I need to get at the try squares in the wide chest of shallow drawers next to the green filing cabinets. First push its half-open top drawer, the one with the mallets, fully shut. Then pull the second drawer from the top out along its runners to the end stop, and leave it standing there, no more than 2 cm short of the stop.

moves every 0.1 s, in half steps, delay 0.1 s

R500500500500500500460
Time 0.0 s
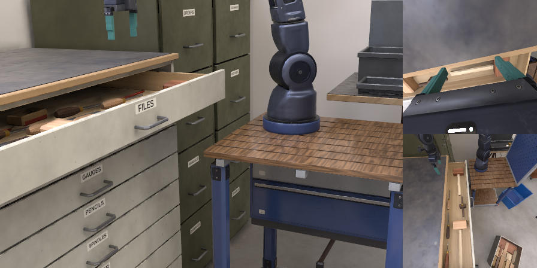C516 R438537665500600500546500589110e554436689

R507500489503496501460
R517502470509488504460
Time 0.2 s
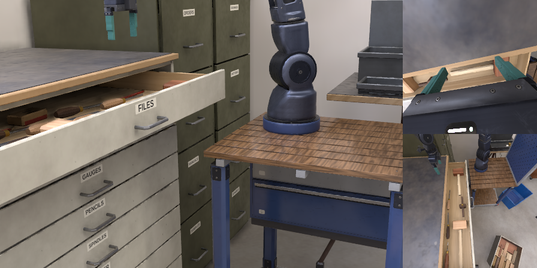C516 R438537665500600500546500589110e554436689

R530504443516480506500
R542506424521472508500
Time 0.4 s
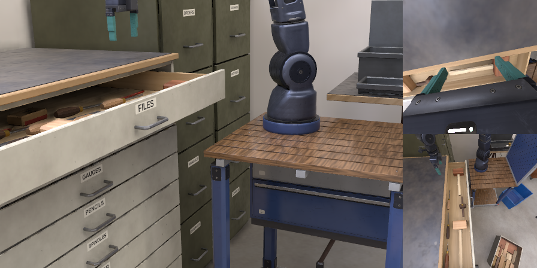C516 R439538664500600502544499590110e554436689

R550510411526466507500
R556512405529464508500
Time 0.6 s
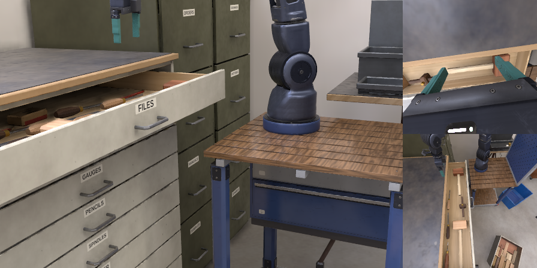C516 R443538655496599510535492594110e556436688

R555514404530462510500
R555514404528464511460
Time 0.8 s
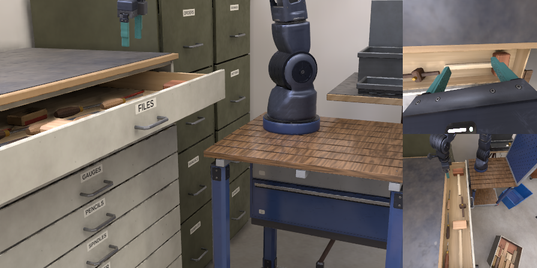C516 R447539649493599516527487595093e558436686

R553516405527464509468
R556518405527464509500
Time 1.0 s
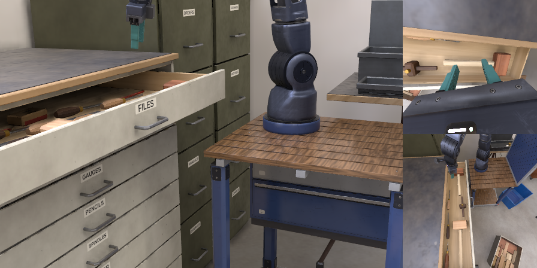C516 R453541638486596525514477596043e559436685

R556522405529462508500
R556522405530462510500
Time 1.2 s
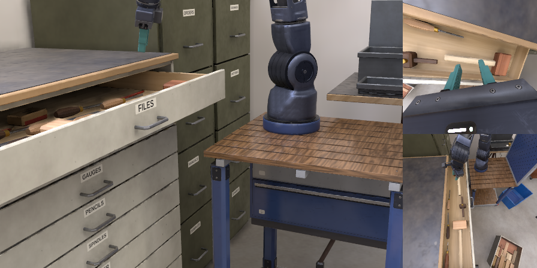C516 R456542632482594530506471595040e559436682

R553524405528464511500
R554526406527464509500
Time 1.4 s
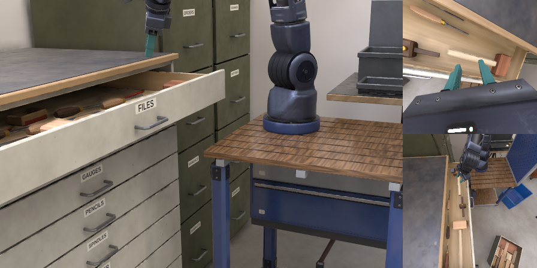C516 R462544622474589537494460591040e558436680

R554530406527464509500
R553532407529464508500
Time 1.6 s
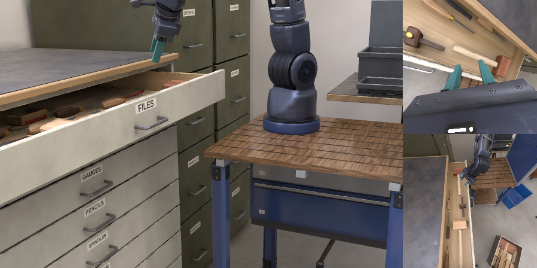C516 R467547613467585541485452587040e556437676

R552536406529464508500
R550540407527464509500
